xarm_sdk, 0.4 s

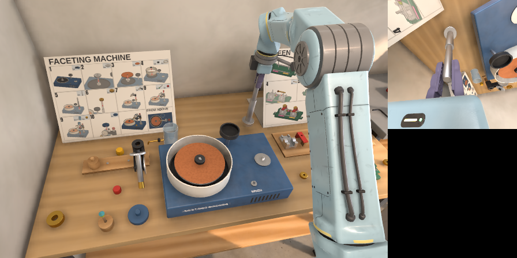R -21 -601 222, 0 0 -100, 24 97 0, 15. Base. Camera 344 29 690, -16 -69 -71, -98 19 4
arm.set_servo_cartesian([-21.5, -601.1, 222.1, 180.0, 0.2, 166.4])
arm.set_gripper_position(180)
base.move(0.0, 0.0, 0.0)

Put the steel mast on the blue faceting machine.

arm.set_servo_cartesian([-11.3, -517.2, 275.0, 180.5, 0.2, 177.5])
arm.set_gripper_position(94)
base.move(0.1, 0.0, 0.0)
